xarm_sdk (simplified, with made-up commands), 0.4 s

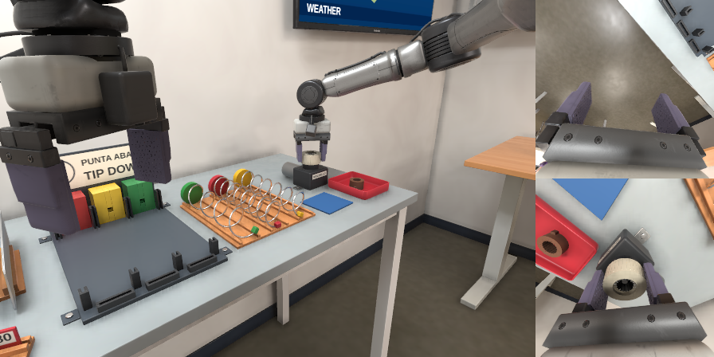R 433 -619 88, 0 0 -100, 92 39 0, 55. L 444 64 246, 0 0 -100, 0 -100 0, 94. Base. Camera 228 254 343, 34 -88 -34, -93 -35 -2
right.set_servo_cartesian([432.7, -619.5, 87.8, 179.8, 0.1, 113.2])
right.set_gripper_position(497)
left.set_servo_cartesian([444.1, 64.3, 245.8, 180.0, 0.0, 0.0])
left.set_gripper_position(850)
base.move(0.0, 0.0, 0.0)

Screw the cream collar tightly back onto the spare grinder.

right.set_servo_cartesian([432.7, -619.5, 87.8, 179.8, 0.1, 87.6])
right.set_gripper_position(409)
left.set_servo_cartesian([444.1, 64.2, 245.9, 180.0, 0.0, 0.0])
base.move(-0.2, 0.1, 0.0)
